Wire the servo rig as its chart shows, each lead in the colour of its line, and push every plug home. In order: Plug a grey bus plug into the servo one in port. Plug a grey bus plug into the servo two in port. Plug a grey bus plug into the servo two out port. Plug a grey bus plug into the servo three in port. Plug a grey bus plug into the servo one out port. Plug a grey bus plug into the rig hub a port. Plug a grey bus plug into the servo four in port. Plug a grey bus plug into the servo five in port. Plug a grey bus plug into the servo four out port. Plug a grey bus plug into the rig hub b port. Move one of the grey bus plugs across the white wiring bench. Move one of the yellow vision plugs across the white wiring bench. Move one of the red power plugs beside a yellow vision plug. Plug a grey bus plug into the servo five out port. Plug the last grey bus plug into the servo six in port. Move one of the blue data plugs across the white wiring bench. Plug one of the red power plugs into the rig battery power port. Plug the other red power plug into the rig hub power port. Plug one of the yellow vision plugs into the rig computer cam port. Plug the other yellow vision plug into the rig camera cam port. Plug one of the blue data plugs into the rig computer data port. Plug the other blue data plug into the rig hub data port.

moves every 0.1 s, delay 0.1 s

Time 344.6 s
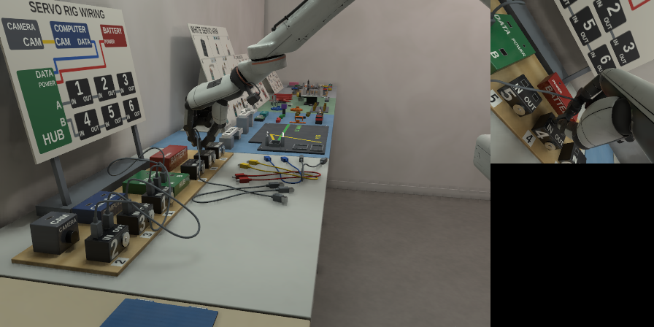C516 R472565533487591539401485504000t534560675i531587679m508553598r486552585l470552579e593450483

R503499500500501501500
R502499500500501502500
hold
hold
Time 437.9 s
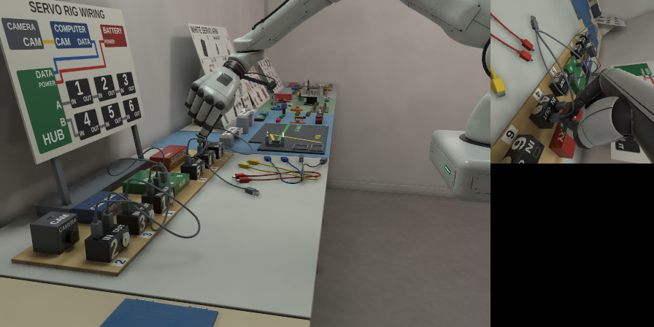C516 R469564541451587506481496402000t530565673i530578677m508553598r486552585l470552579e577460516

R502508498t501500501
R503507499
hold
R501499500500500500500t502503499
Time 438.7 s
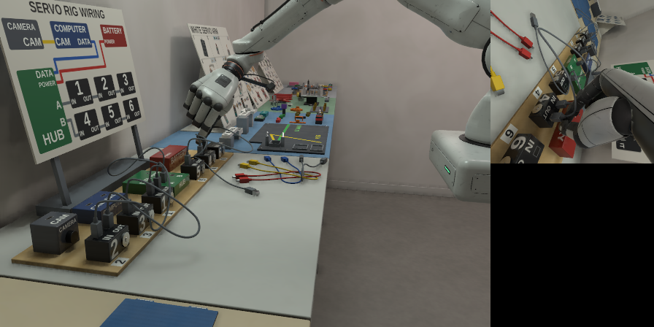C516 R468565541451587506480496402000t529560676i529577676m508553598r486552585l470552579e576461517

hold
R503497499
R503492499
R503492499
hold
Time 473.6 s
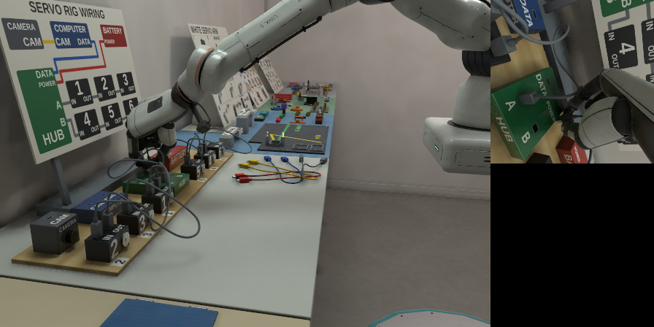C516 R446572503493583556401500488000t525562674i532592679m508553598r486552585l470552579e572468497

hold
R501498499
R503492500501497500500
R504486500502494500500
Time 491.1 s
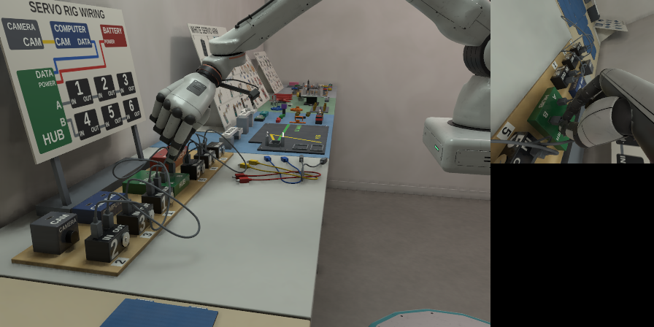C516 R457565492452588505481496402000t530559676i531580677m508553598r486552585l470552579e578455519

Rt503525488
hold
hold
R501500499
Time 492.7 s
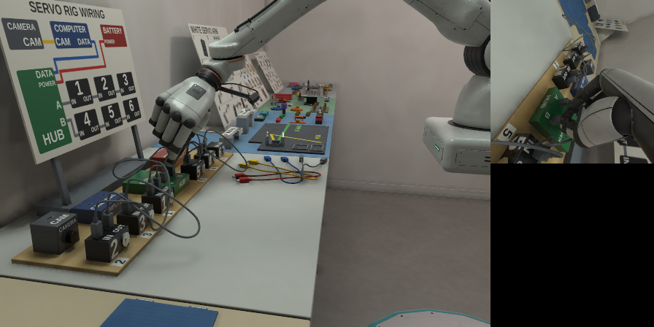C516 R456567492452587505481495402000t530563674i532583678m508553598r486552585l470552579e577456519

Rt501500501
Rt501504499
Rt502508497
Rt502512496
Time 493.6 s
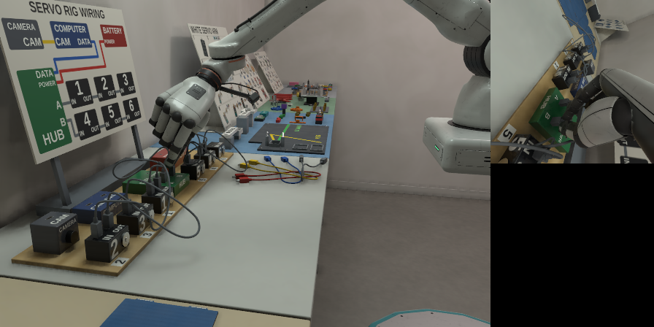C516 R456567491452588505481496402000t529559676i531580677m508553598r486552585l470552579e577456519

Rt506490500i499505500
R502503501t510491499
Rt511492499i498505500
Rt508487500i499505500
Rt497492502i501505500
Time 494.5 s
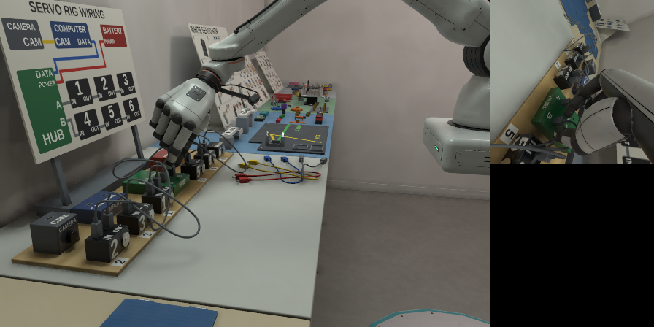C516 R457568491452588506481496402004t534546677i532589676m508553598r486552585l470552579e577456519

Rt498499501i498497501
Ri499499501
Rt499499500
hold
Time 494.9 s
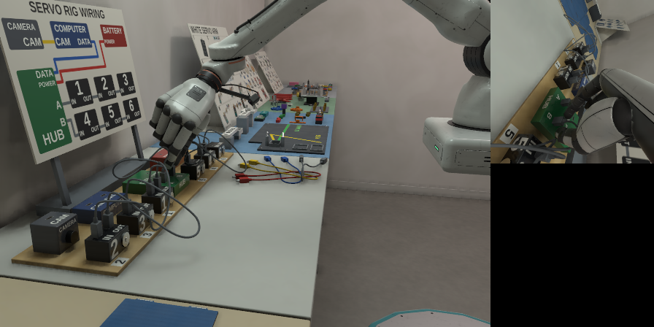C516 R457568491452588506481496402003t530546678i530588678m508553598r486552585l470552579e577456519

R502489500
R504475500
R507461501499500500500
R510454502498501500500
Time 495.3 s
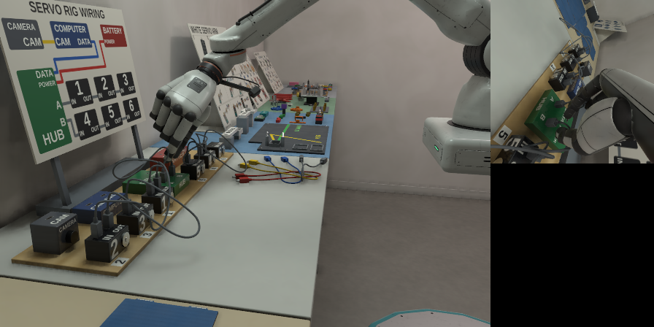C516 R458561491452588505481496402003t530546677i530588678m508553598r486552585l470552579e579453518

R514457504495503500500
R520467507491505500500
R525479510487508500500
R527485512485509501500
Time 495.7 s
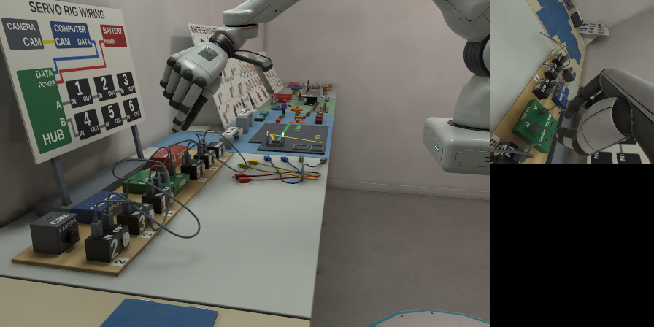C516 R466544493451587498474483405004t530545677i530588678m508553598r486552585l470552579e591440521

R528489512485510502500
R529490512486512503500
R530490510487512503500
R531490510488513504500
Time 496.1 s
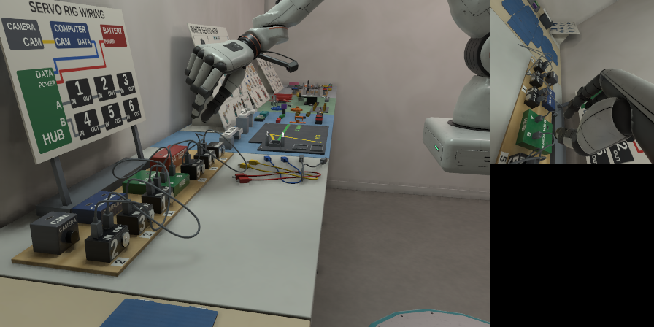C516 R476539497447584489461465415004t530545677i530588678m508553598r486552585l470552579e599434523

R531492510490514504500
R530495511491515503500
R529499513493516503500
R530503515494517503500
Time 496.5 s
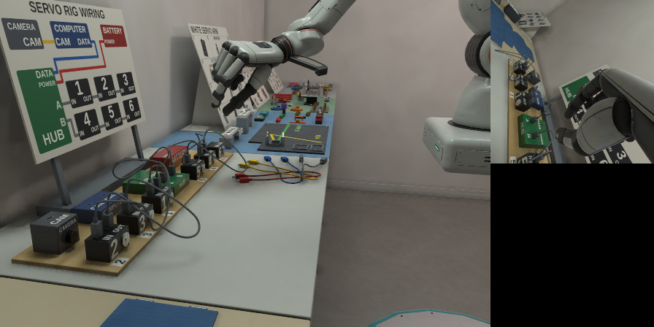C516 R490536503439579490445449434004t530545677i530588678m508553598r486552585l470552579e614425523

R530505516496517502500
R530507516497517502500
R525506514499515501500
R519506512501512500500
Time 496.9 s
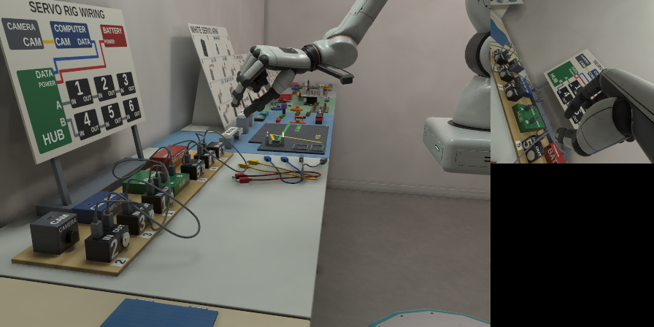C516 R501538511435576501433443452004t530545677i530588678m508553598r486552585l470552579e623422521

R509505511502511501500
R499505512502512502500
R494506514503514502500
R494507518505516501500
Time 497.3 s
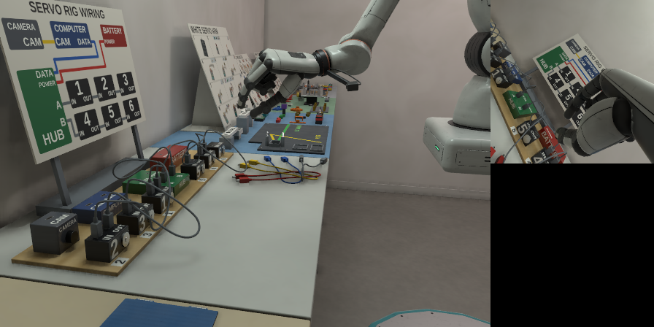C516 R502539516434574512428442462004t530545677i530588678m508553598r486552585l470552579e623422519

R498506520506518501500
R502505520506518500500
R507506520506517498500
R511506520506517497500
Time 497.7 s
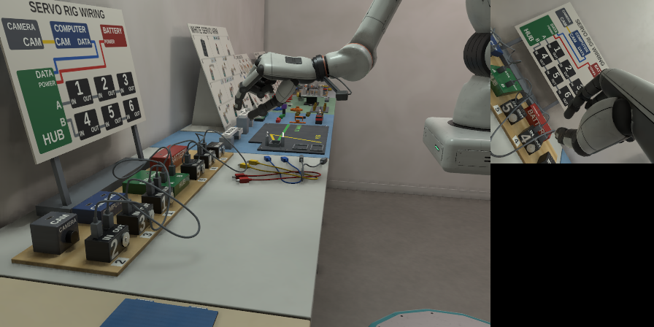C516 R502542527441572536419445480004t530545677i530588678m508553598r486552585l470552579e620423516

R515506520507518496500
R519506520507518495500
R523505519506517494500
R526505518505517493500
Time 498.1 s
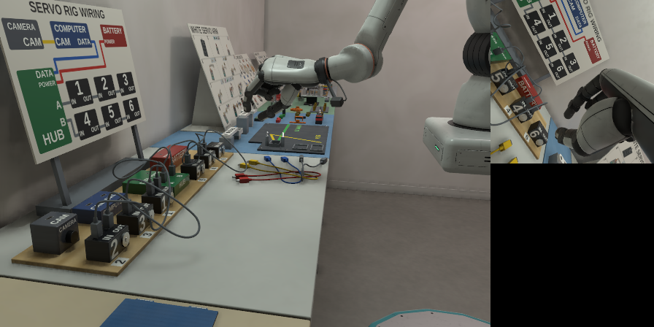C516 R511545537458572555413451497004t530545677i530588678m508553598r486552585l470552579e620423513

R529508515504517491500
R532513510504516489500
R536518506504514488500
R539522502503513486500
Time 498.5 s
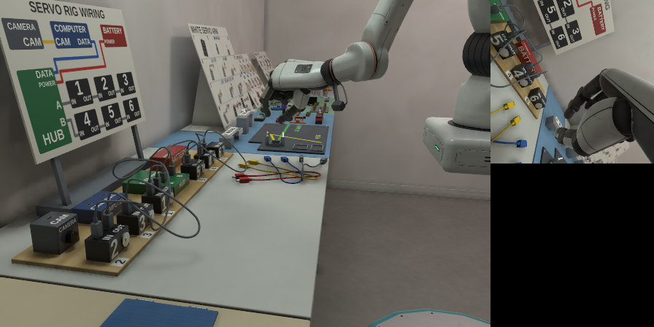C516 R523549542479573565409462513004t530545677i530588678m508553598r486552585l470552579e621423510

R540523499502512485500
R541522497502511484500
R538520497501511485500
R534519498500511486500
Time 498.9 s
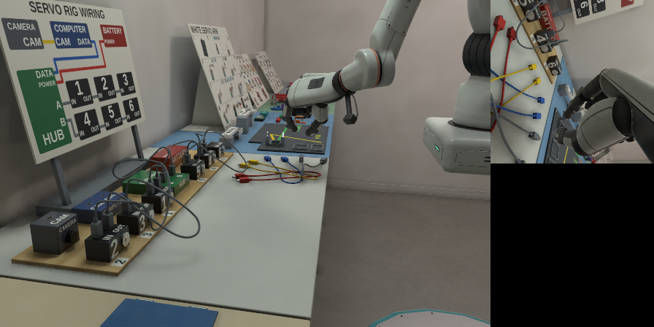C516 R544560542509572569406483530004t530545677i530588678m508553598r486552585l470552579e618424506

R523517500500511487500
R513517503499513489500
R506514504498512492500
R503510503498509495500
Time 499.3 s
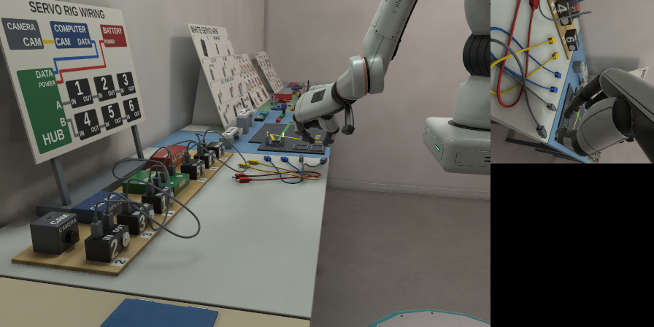C516 R552567543531570565411497546004t530545677i530588678m508553598r486552585l470552579e610428504

R502505502498505497500
hold
hold
R501500501501500500500
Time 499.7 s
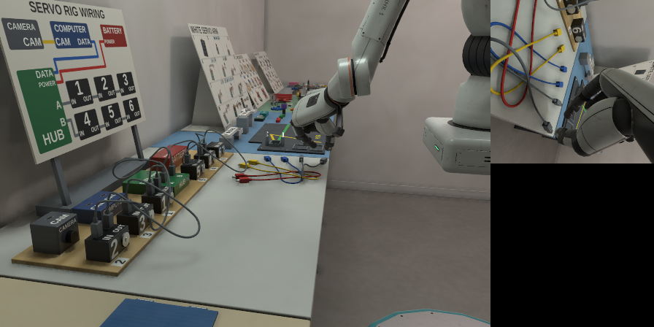C516 R553568543536570562413501550004t530545677i530588678m508553598r486552585l470552579e608429504

R503507504504501498500
R504514507507501496500
R505520508509500495500
R505522508509499494500
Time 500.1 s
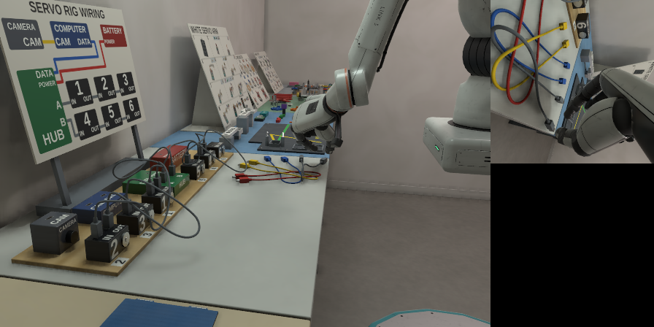C516 R554573545540562568414500551004t530545677i530588678m508553598r486552585l470552579e599435500

R504521505506499496500
R503517503
R502510501501500500500
hold
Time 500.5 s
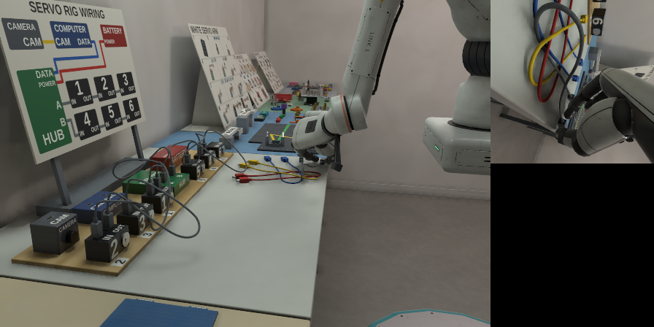C516 R555580547542556571414501550004t530545677i530588678m508553598r486552585l470552579e592442498

hold
hold
R501499501
hold
hold
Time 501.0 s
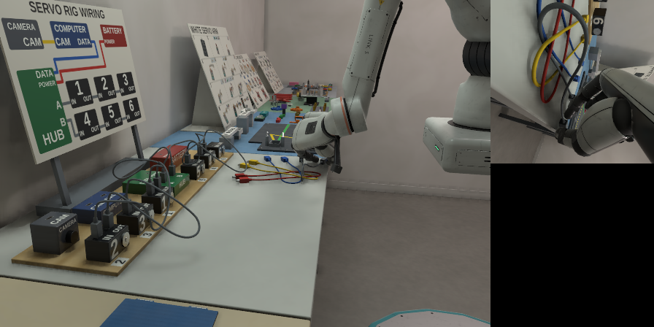C516 R555580547542556572414500551004t530545677i530588678m508553598r486552585l470552579e591443497

Rt498509498
Rt498512497i501495499
Rt499511497
Rt500510497
Rt501510497i500497499
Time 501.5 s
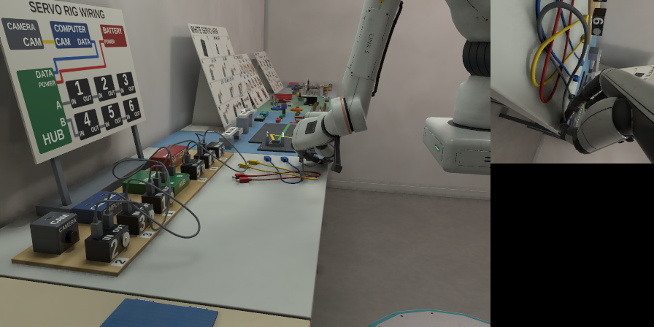C516 R555580547542556572414500550000t528555675i531585678m508553598r486552585l470552579e591442497

Rt502510497
hold
Rt502507497
hold
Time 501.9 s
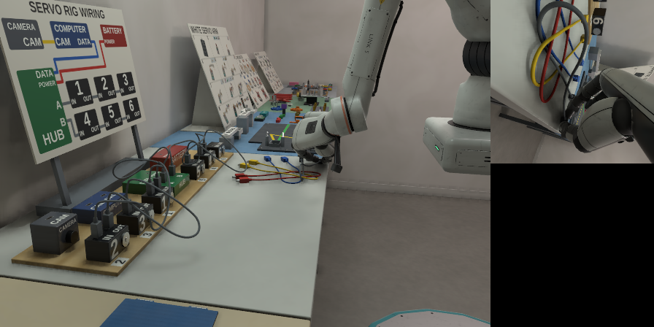C516 R555580547542556572414500550000t529558674i531586678m508553598r486552585l470552579e592442497

hold
hold
R500488500500498500500
R498477500501495500500
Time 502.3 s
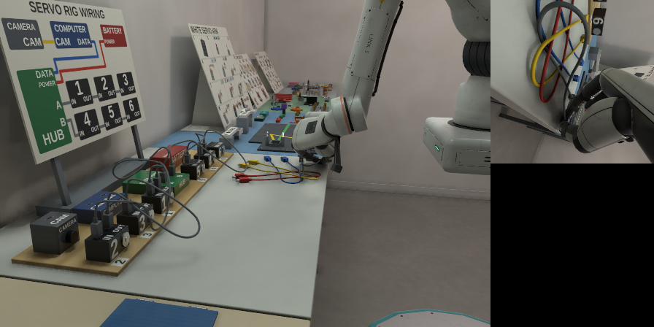C516 R555580547542556572414500550000t529558674i531587678m508553598r486552585l470552579e593441498

R495477499502491501500t503506498
R493484498503487501500t504506498
R491488497504484502500
R491489497504484502500t503505498
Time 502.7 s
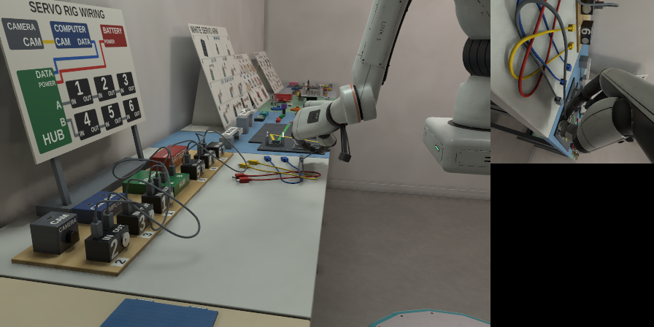C516 R552571546529554579407498536000t532559674i531588678m508553598r486552585l470552579e600435498

R490489498503484502500
R488490497502484503500t500505498
R482491497501485504500
R474491497500485505500
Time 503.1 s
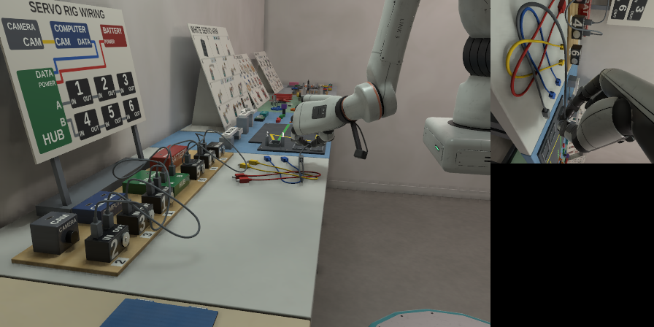C516 R545566545507551586401493512000t533558673i531588678m508553598r486552585l470552579e603433499

R469492496500485505500
R468493494500485506500
R467493492499484506500
R469493491499483506500
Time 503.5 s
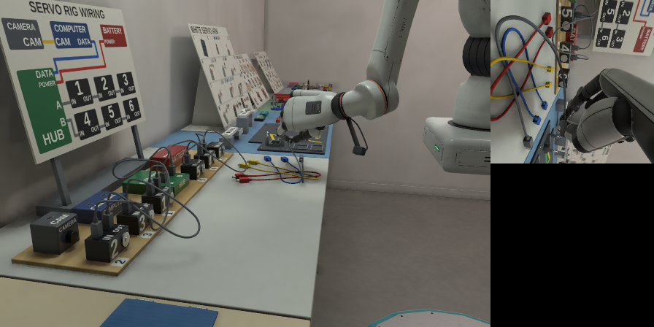C516 R530563542484550585402486489000t532558673i531588678m508553598r486552585l470552579e603432503

R471492490499483506500
R473492489498483505500
R475492489498483505500
R478492489498483505500
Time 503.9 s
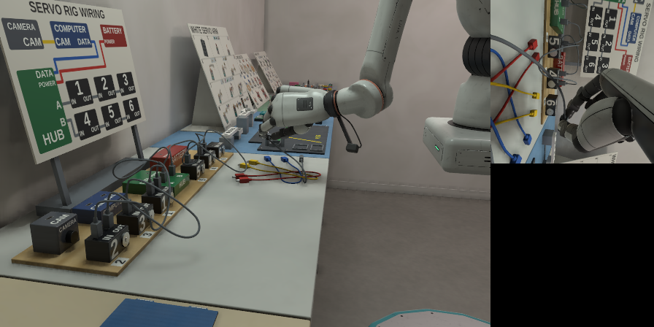C516 R515560536460549577408479466000t532558673i531588678m508553598r486552585l470552579e602432507

R480492488497483505500
R483492487497483504500
R488495485498483503500
R491498483498483502500
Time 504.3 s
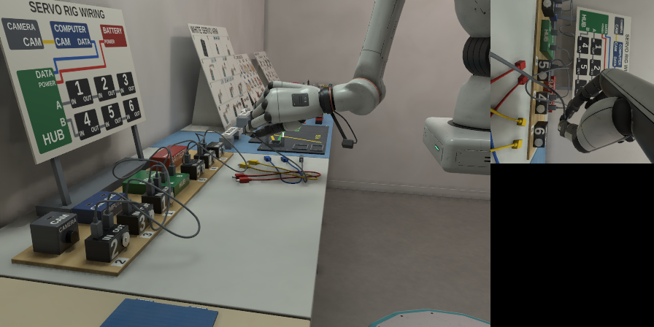C516 R507557530442548565419473448000t532558673i531588678m508553598r486552585l470552579e602432512

R495500481497483500500
R498501480497483500500
R502502480497483499500
R504503479497482499500
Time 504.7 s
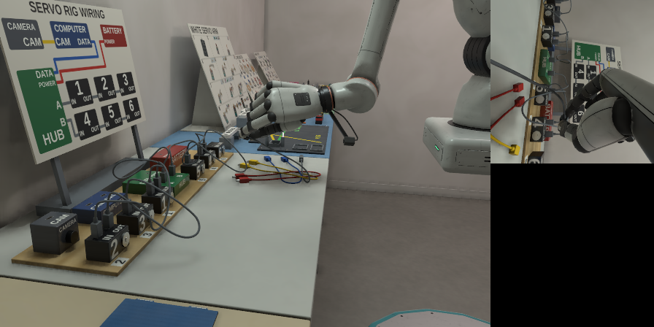C516 R503557520427549547435471430000t532558673i531588678m508553598r486552585l470552579e601432516

R507502480497483499500
R509503482497483498500
R508502484498485498500
R504502486499486499500
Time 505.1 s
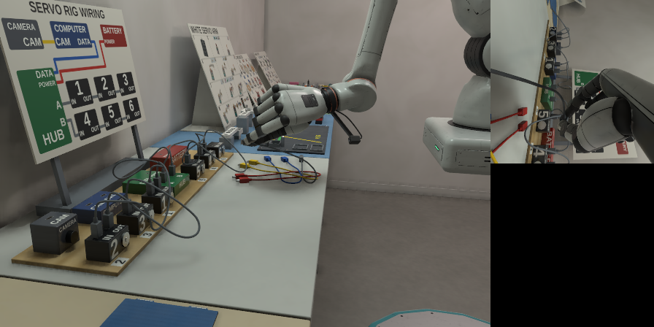C516 R506559509418552524456470415000t532558673i531588678m508553598r486552585l470552579e602432522

R497502485499485499500
R492503484499484500500
R489503484500483500500
R490503485501483500500
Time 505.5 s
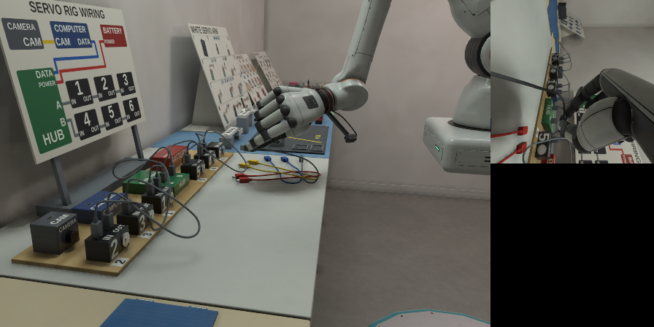C516 R504560500415553504476470408000t532558673i531588678m508553598r486552585l470552579e598435525

R491503486501483501500
R493505485502484501500
R493507485503484500500
R494508486503483500500
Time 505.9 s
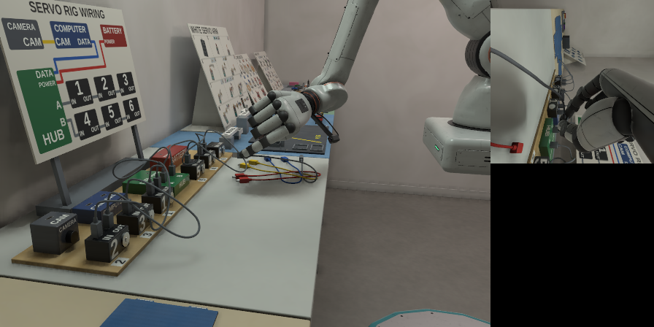C516 R501562492416552485500473404000t532558673i531588678m508553598r486552585l470552579e593440527

R495508487504483500500
R496508487504484500500
R496507487505484500500
R496507487506484501500
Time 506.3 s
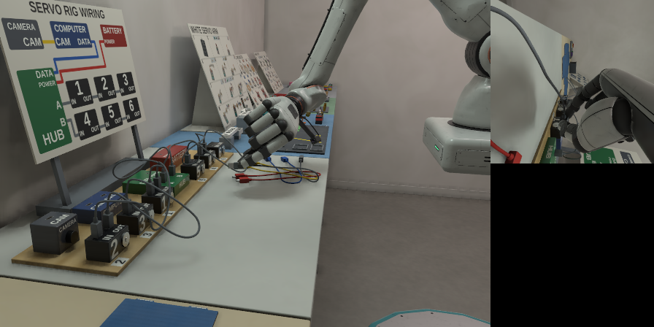C516 R499566486421553470522479405000t532558673i531588678m508553598r486552585l470552579e588444528

R496506487506485501500
R497507487506485501500
R497507488507485501500
R497507488508486502500
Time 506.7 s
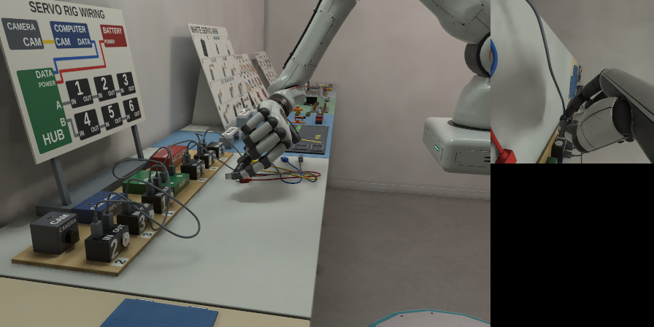C516 R497570478430555455547489412000t532558673i531588678m508553598r486552585l470552579e583450526

R497508488507488502500
R497511490506490501500
R499516494504494500500
R500517498501497500500
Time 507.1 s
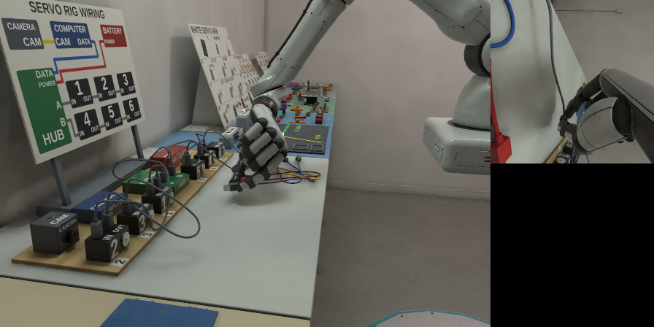C516 R496576473437559449562499422000t532558673i531588678m508553598r486552585l470552579e579455523

R501511500
R501502501
hold
hold
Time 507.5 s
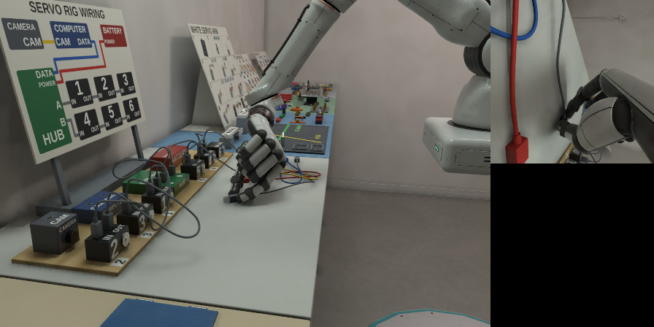C516 R496580473438559448563499423000t532558673i531588678m508553598r486552585l470552579e577457523

hold
R501501501
R501503501
R501503500
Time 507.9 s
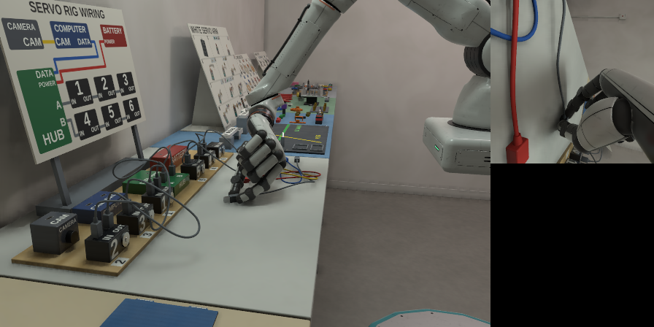C516 R496580473438559448563499423000t532558673i531587678m508553598r486552585l470552579e577457523

R501499500
Ri500496499
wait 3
Rt500505498
Rt498490503i500502500
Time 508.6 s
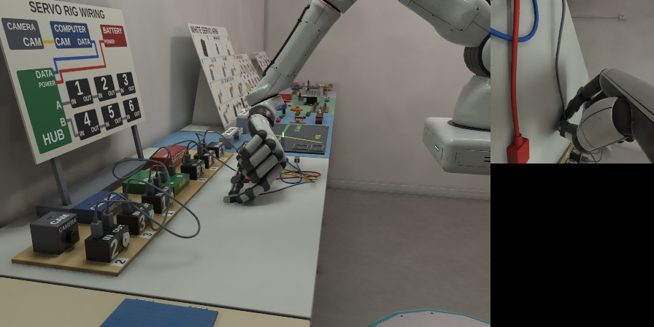C516 R496580473438559448563499423000t532558673i531587678m508553598r486552585l470552579e577457523

Rt499490503
Rt500490502
Rt499492502i500503500
Rt500494501
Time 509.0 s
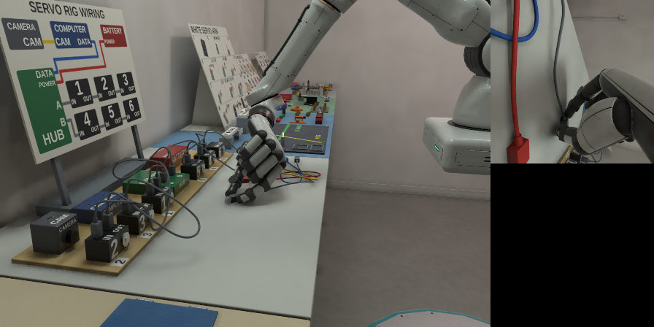C516 R496580473438559448563499423001t530548676i531589678m508553598r486552585l470552579e577457523

hold
Rt501498501i500500501
Rt501501500i500499500
Rt501503500i500498500
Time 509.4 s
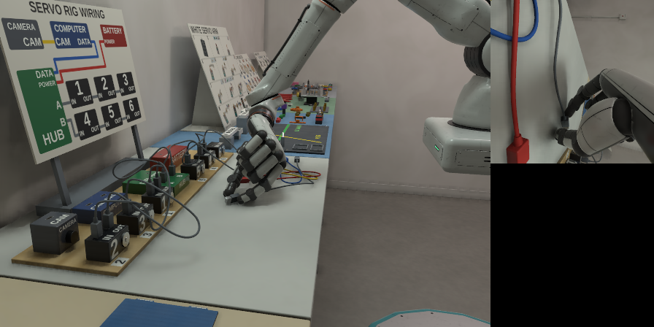C516 R496580473438559449563499423007t530544677i531591678m508553598r486552585l470552579e577457523

Rt501505500i500497500
Rt502505500i500499500
Rt501504499
Rt501501499i500501500
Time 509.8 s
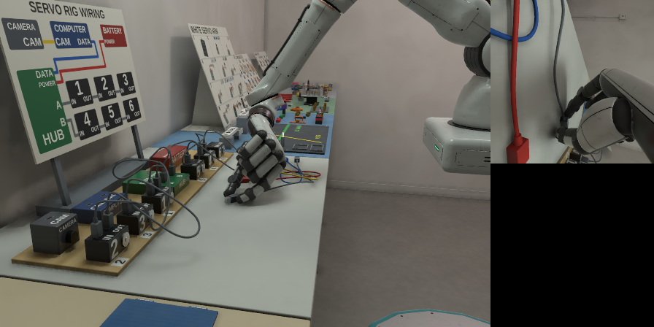C516 R496580473437559449563499422001t530548678i531588678m508553598r486552585l470552579e577457523

Rt501497499
R501493500t501497500
R501484501t500495500
R501476501t499498501
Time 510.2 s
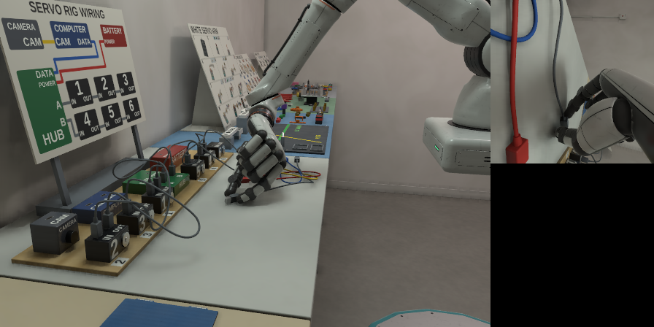C516 R496578473437559449563499422003t531546677i531589678m508553598r486552585l470552579e578455523

R501473501
R501475500t499501501
R501482500500500500500t500501500i499501500
R501489500
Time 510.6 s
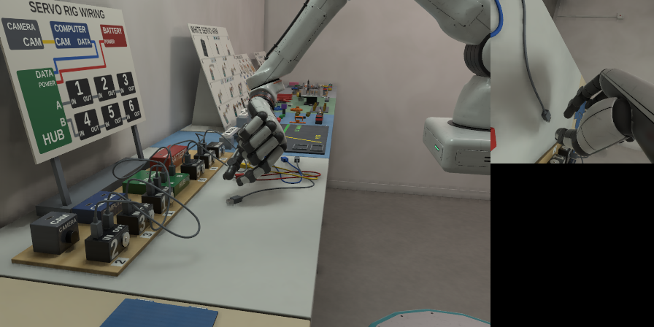C516 R496568473437559449563499422005t530545678i531589678m508553598r486552585l470552579e583449523

hold
hold
R501496500
R504486500
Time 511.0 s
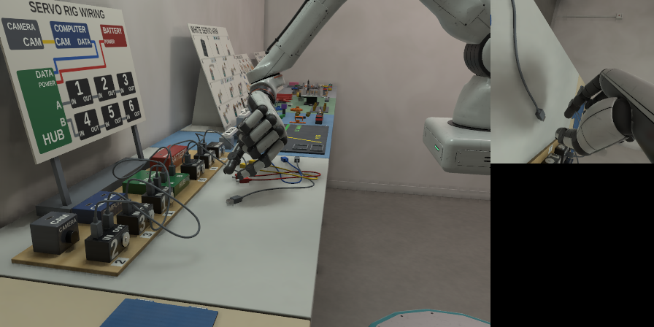C516 R496566473437559449563499422005t530545677i530590678m508553598r486552585l470552579e583448523

R508476502500501500500
R511474508499506500500
R513480514497510499500
R514488520496513499500
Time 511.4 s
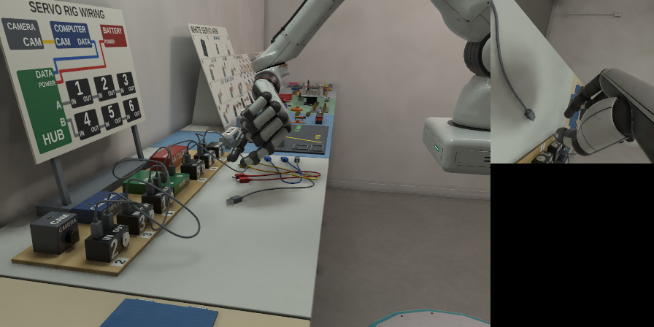C516 R500557475435559452558498418005t530545677i530590678m508553598r486552585l470552579e592440523

R513494524496516499500
R513496525496517499500
R514496526497518499500
R515496527498518499500
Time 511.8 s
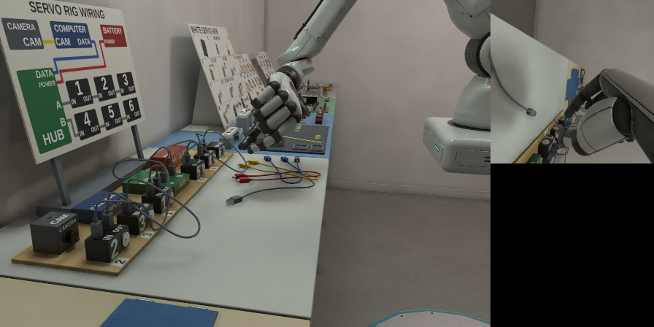C516 R504555486426558466536492407005t530545677i530590678m508553598r486552585l470552579e601433526

R514496527499518500500
R512497527500517500500
R510499529500518499500
R508502530501518499500
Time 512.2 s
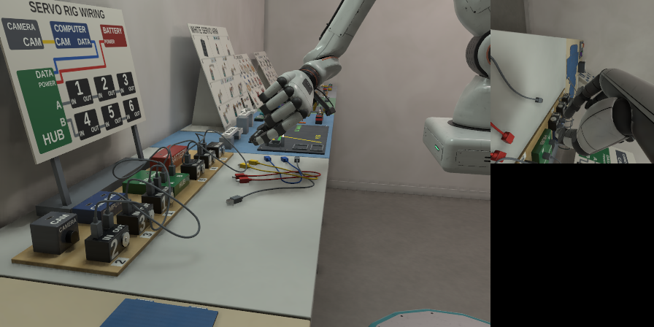C516 R509554499420558486510490401005t530545677i530590678m508553598r486552585l470552579e609428527

R506503531502518499500
R504504533502518499500
R502505534502518499500
R501507534503518499500
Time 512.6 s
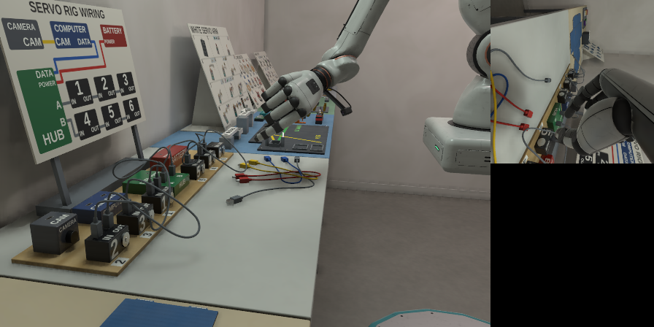C516 R510556515420559509482492402005t530545677i530590678m508553598r486552585l470552579e614426528

R500509532503517498500
R496515527503516496500
R492521520503514495500
R490522512503510496500
